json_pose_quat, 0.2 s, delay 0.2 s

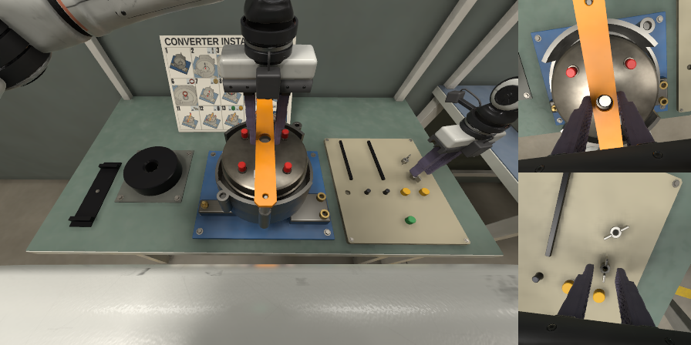R 452 -485 43, 0 0 -100, 16 -99 0, 34. L 418 -13 223, 0 0 -100, -1 -100 0, 38. Base. Head 0 57. Camera 140 0 519, 54 0 -84, 0 -100 0
{"right": {"position": [0.452, -0.485, 0.043], "rotation": [0.001, 0.997, 0.082, -0.001], "gripper": 0.034}, "left": {"position": [0.418, -0.013, 0.223], "rotation": [0.000, 1.000, -0.004, -0.002], "gripper": 0.038}, "base": [0.000, 0.000, 0.000], "head": [-0.002, 1.000]}

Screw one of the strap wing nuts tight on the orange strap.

{"right": {"position": [0.452, -0.485, 0.044]}, "left": {"position": [0.417, -0.013, 0.208], "gripper": 0.027}, "head": [0.000, 0.999]}
